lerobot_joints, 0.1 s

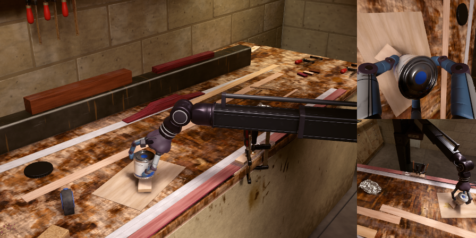R joints 61 237 237 0 -55 60, 554 -927 76, 27 -50 -82, -57 -77 29, 74, tips 0 -49 147, 36 19 146, -40 21 146. Torso joints 698. Camera 1442 9 841, -68 -59 -42, -65 76 -1
{"j1.pos": 61.4, "j2.pos": 236.9, "j3.pos": 236.9, "j4.pos": -0.2, "j5.pos": -55.0, "j6.pos": 60.4, "grip.pos": 52, "thumb_x.pos": 0.0, "thumb_y.pos": -49.1, "thumb_z.pos": 146.7, "index_x.pos": 36.1, "index_y.pos": 19.5, "index_z.pos": 146.0, "middle_x.pos": -40.2, "middle_y.pos": 21.4, "middle_z.pos": 146.4, "t1.pos": 698.2}

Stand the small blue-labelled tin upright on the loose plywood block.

{"j1.pos": 61.4, "j2.pos": 236.8, "j3.pos": 236.8, "j4.pos": -0.2, "j5.pos": -55.0, "j6.pos": 60.4, "grip.pos": 42, "thumb_x.pos": -1.0, "thumb_y.pos": -38.2, "thumb_z.pos": 145.4, "index_x.pos": 35.2, "index_y.pos": 18.3, "index_z.pos": 145.8, "middle_x.pos": -28.5, "middle_y.pos": 9.5, "middle_z.pos": 143.4, "t1.pos": 680.6}
